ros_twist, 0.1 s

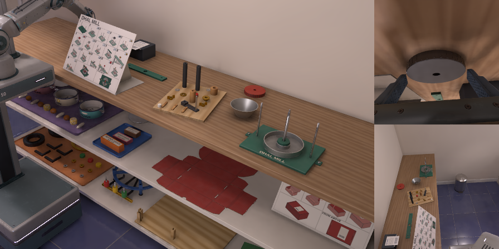R 60 639 26, 64 -5 -76, 8 100 0, 110. Base. Camera 1736 -877 929, -49 69 -53, 80 59 4

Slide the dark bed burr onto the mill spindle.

twist: {linear: {x: 0.000, y: -0.001, z: -0.008}, angular: {x: 0.00, y: 0.00, z: 0.00}}
gripper: {position: 0.110}
cmd_vel: {linear: {x: 0.000, y: 0.000}, angular: {z: 0.00}}
